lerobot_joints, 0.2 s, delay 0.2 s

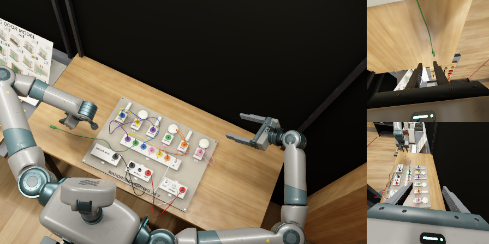R joints 102 65 -89 88 140 -71 -59, 630 -309 386, 14 80 -59, 98 -17 0, 100. L joints 100 55 -120 134 72 -105 -10, 429 418 125, 0 57 -82, -100 0 0, 36. Torso joints 761. Base. Camera -93 -246 1751, 42 9 -90, 42 -90 11
{"right_j1.pos": 101.5, "right_j2.pos": 65.3, "right_j3.pos": -88.7, "right_j4.pos": 88.3, "right_j5.pos": 139.7, "right_j6.pos": -71.5, "right_j7.pos": -59.4, "right_grip.pos": 78, "left_j1.pos": 100.1, "left_j2.pos": 55.1, "left_j3.pos": -120.4, "left_j4.pos": 134.4, "left_j5.pos": 72.0, "left_j6.pos": -104.8, "left_j7.pos": -9.9, "left_grip.pos": 28, "t1.pos": 761.4, "forward.pos": 0.0, "left.pos": 0.0, "turn_left.pos": 0.0}

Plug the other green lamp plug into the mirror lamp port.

{"right_j1.pos": 101.4, "right_j2.pos": 65.3, "right_j3.pos": -88.7, "right_j4.pos": 88.4, "right_j5.pos": 139.7, "right_j6.pos": -71.4, "right_j7.pos": -59.5, "right_grip.pos": 78, "left_j1.pos": 92.9, "left_j2.pos": 55.9, "left_j3.pos": -128.5, "left_j4.pos": 129.3, "left_j5.pos": 63.6, "left_j6.pos": -106.5, "left_j7.pos": -3.6, "left_grip.pos": 28, "t1.pos": 762.5, "forward.pos": 0.0, "left.pos": 0.0, "turn_left.pos": 0.0}
